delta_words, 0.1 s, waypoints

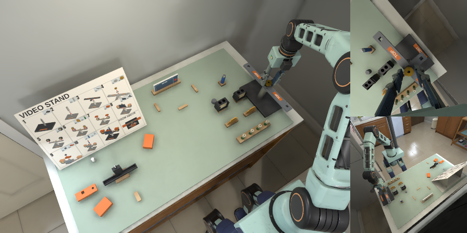R 418 824 620, -1 100 -1, 100 1 7, 38. Base. Camera 987, 0 88 47, 100 0 0

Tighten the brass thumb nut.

R right 0 ccw 41 tipleft 1 close 1 B500500500
